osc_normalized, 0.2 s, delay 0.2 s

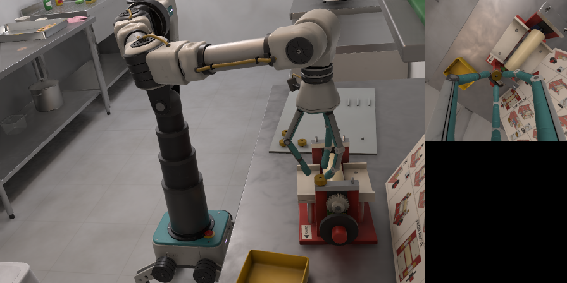R 555 -604 193, 0 0 -100, 98 18 0, 35, tips 0 -24 200, 20 12 200, -21 12 199. Base. Camera 590 -1459 727, -26 85 -46, 97 22 -13

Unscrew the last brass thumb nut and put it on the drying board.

[-0.001, 0.001, -0.063, 0.000, 0.000, 0.000, 0.60, 0.000, 0.000, 0.000, 0.000, 0.000, 0.000, 0.000, 0.000, 0.000, 0.000, 0.000, 0.000]
